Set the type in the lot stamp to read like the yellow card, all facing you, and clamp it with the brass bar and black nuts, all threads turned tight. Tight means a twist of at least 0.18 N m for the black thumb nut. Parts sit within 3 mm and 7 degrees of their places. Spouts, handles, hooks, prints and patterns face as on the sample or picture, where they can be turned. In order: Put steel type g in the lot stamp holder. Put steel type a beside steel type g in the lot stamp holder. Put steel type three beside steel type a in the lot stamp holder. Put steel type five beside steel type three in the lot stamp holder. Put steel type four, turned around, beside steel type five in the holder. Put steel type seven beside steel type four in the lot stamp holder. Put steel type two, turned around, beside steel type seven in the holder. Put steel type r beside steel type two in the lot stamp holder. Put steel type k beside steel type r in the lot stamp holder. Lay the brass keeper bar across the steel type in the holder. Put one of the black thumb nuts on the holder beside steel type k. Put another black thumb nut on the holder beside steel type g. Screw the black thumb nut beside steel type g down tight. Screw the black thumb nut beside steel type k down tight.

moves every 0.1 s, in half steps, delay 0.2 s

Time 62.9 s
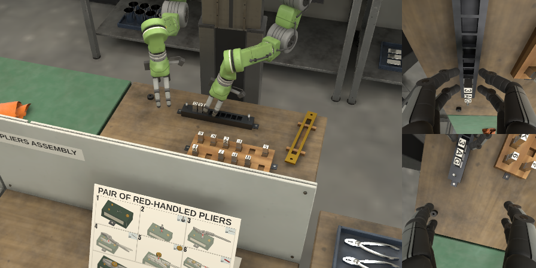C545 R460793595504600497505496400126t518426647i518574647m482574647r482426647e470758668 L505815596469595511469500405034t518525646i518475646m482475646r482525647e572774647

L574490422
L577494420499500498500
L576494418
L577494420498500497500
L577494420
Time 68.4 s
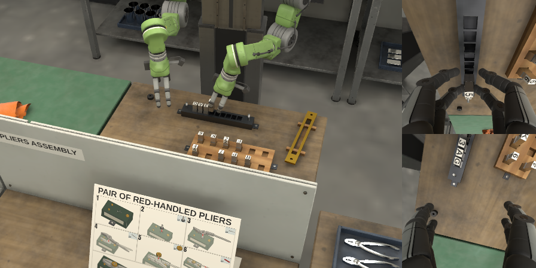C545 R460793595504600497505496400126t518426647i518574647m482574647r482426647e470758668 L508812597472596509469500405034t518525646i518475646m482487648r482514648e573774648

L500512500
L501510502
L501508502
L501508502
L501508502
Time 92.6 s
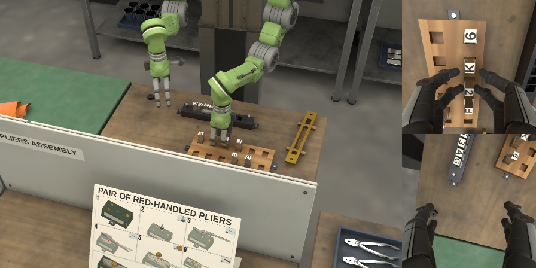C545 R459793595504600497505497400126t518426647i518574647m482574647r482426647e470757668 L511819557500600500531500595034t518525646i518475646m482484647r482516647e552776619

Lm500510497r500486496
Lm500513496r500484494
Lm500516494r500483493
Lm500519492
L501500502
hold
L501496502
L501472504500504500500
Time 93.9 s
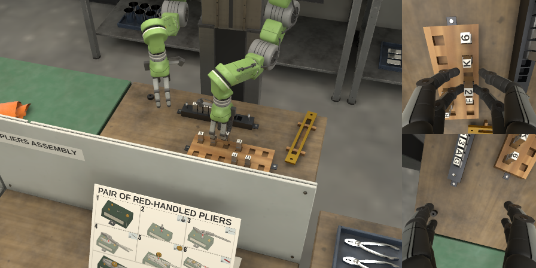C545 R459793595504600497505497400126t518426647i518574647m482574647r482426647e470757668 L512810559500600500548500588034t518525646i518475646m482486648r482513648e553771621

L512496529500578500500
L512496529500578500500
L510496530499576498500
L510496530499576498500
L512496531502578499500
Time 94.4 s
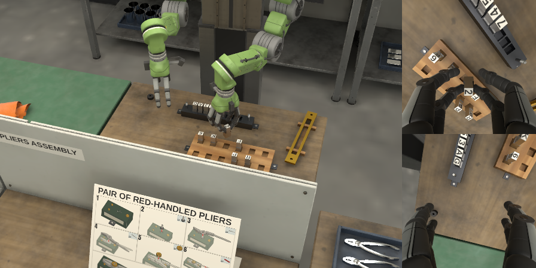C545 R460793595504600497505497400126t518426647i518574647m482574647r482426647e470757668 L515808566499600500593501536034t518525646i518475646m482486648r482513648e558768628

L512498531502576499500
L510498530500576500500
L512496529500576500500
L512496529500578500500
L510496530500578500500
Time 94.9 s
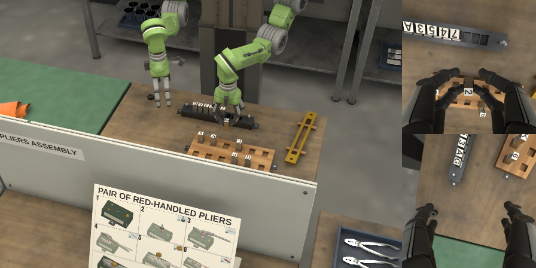C545 R460793595504600497505497400126t518426647i518574647m482574647r482426647e470757668 L518808574500600500594500467034t518525646i518475646m482486648r482513648e562764635

Re500502500 L510496530500576500500e521472527
L512496531500576500500e521478527
L512498531500576500500e518496524
L510500530500576500500e517504522
L510496530500576500500e516502521
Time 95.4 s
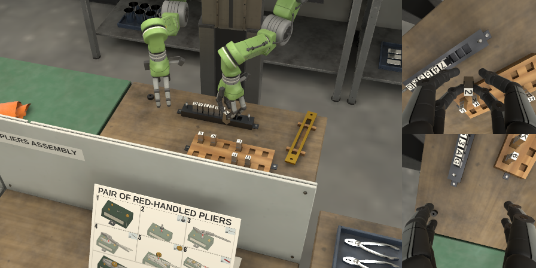C545 R460793595504600497505496400126t518426647i518574647m482574647r482426647e470757668 L520807580500600500557500418034t518525646i518475646m482486648r482513648e566760640

L512496529500576500500e519498521
L511498527500568500500e516502518
L507500522500558500500
L505508519502542499500
L501512514500528500500
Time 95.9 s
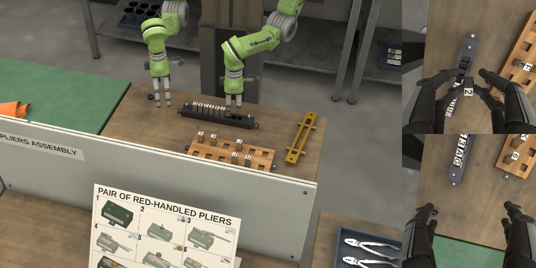C545 R460793595504600497505496400126t518426647i518574647m482574647r482426647e470758668 L523807588500600500493500400034t518525646i518475646m482486648r482513648e571761646

L500514510500514500500
L499512506500506500500
L498510504500502500500
hold
L500502503
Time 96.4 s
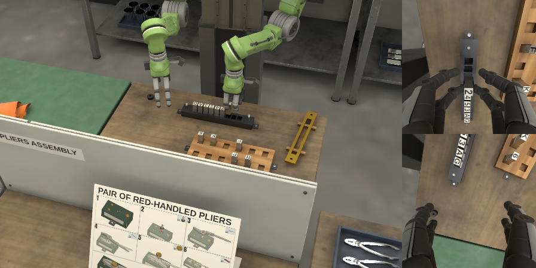C545 R460793595504600497505496400126t518426647i518574647m482574647r482426647e470758668 L524810591500600500469500405034t518525646i518475646m482486648r482513648e573761648

hold
hold
hold
L500504503499500498500
L500510503498500497500
Re500498500 L500514503e503518500
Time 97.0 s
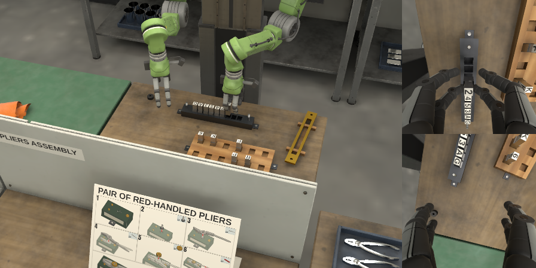C545 R460793595504600497505496400126t518426647i518574647m482574647r482426647e470758668 L524811591500600500469500405034t518525646i518475646m482486648r482513648e573762648

Re500496500 L501512502e501520502
L501510502
L500508500
L500508500
L501506502
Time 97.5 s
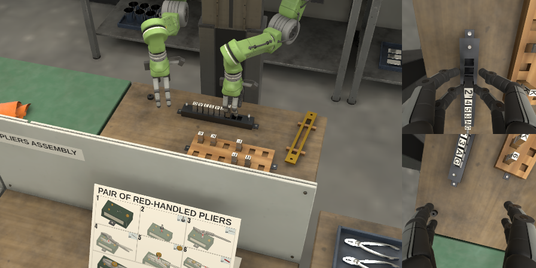C545 R460793595504600497505497400126t518426647i518574647m482574647r482426647e470757668 L524814592502600499469500405034t518525646i518475646m482486648r482513648e574765648

L501508502
L500512500
L500512500
L501512502
hold
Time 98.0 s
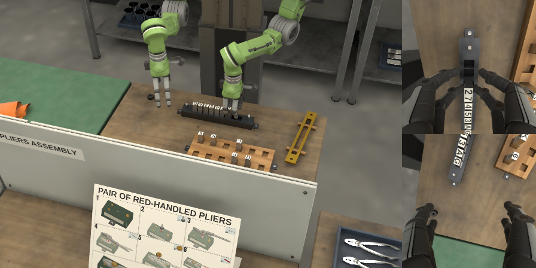C545 R460793595504600497505496400126t518426647i518574647m482574647r482426647e470757668 L523817591502600499469500405034t518525646i518475646m482486648r482513648e574766648

hold
hold
Lm500491500r500510500
Lm500489500r500510499
Lm500490499
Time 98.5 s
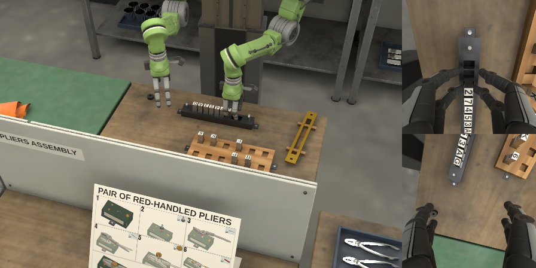C545 R460793595504600497505496400126t518426647i518574647m482574647r482426647e470757668 L524818592502600499469500405034t518525646i518475646m482485647r482515648e574767648

L498500501m500491500r500509500
Lm500497500r500504500
Lm500500499r500501500
Lm500502499
hold
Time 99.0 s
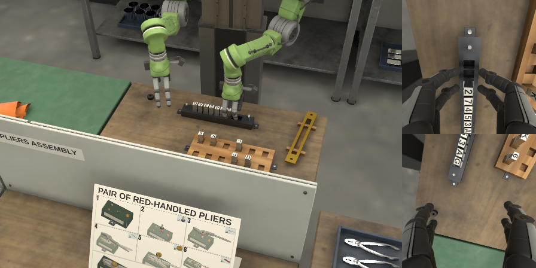C545 R460793595504600497505496400126t518426647i518574647m482574647r482426647e470757668 L523818592502600499469500405034t518525646i518475646m482475646r482524647e574767648

Lr500499499
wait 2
L502480496500500503500
L505460486501500504500
L512454460502500509500
L520464431504500512500
L523480409504500512500
L526496399504500512500
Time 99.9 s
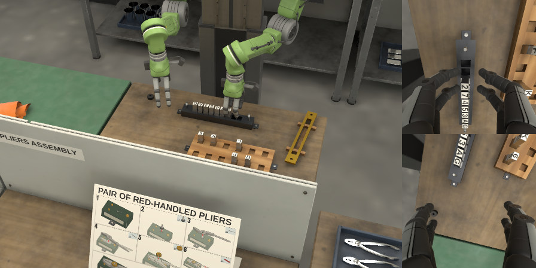C545 R460793595504600497505496400126t518426647i518574647m482574647r482426647e470757668 L524812588498600500469499405034t518525646i518475646m482475646r482524646e572765647

L528502395503500513500
L528504395504500515500
L528504395503500513500
L528502395503500513500
L529502397503500513500
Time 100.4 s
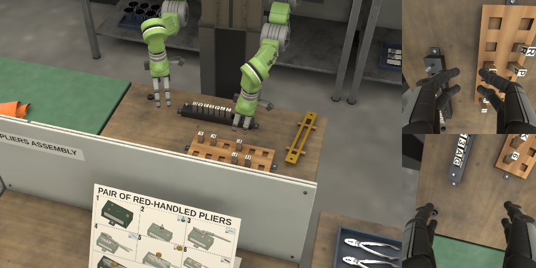C545 R459793595504600497505496400126t518426647i518574647m482574647r482426647e470757668 L531810562486599505469500405034t518525646i518475646m482475646r482524646e563764631

L526506399503500513500
L522522414501500512500
L517538437501500512500
L509544465
L501540489498498504500
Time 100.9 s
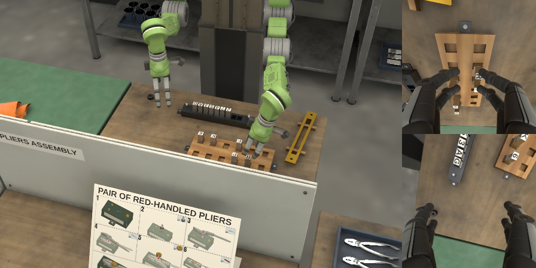C545 R460793595504600497505496400126t518426647i518574647m482574647r482426647e470757668 L537813535474596509469501405034t518525646i518475646m482476646r482524646e562761606

L498524501
hold
hold
hold
hold
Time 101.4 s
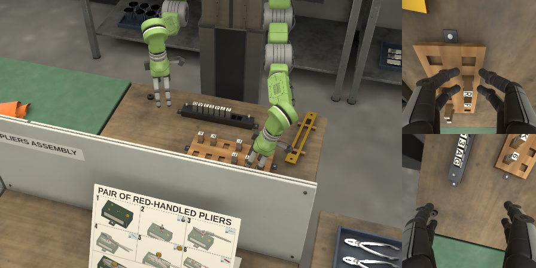C545 R460793595504600497505496400126t518426647i518574647m482574647r482426647e470757668 L538820531470595509469500405034t518525646i518475646m482476646r482524646e563764602

L500500503
Lm500510501r500490501
hold
Lm500511500r500489500
hold
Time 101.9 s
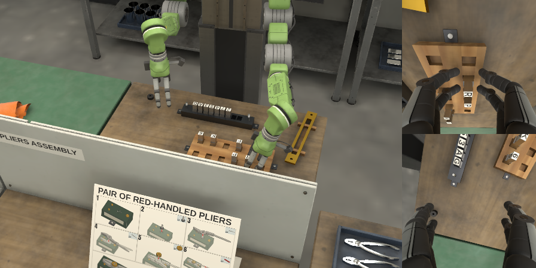C545 R460793595504600497505497400126t518426647i518574647m482574647r482426647e470757668 L538820531470595509469500405034t518525646i518475646m482480647r482520647e563764602

Lm500507499r500495499
Lm500511497r500492498
Lm500514496r500490497
Lm500516494r500487495
Lm500518493r500484494
Lm500518492r500482492
hold
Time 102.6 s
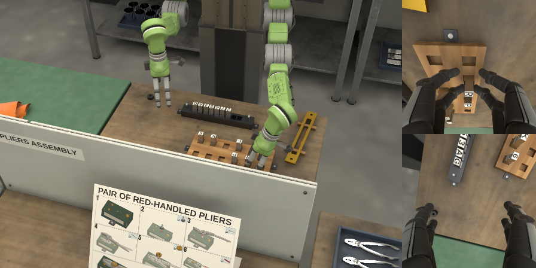C545 R460793595504600497505497400126t518426647i518574647m482574647r482426647e470757668 L538820531470595509469500405034t518525646i518475646m482487648r482514648e563764602

hold
L500472503
L499444508
L496430531
L492434559
L486454584
L483478599
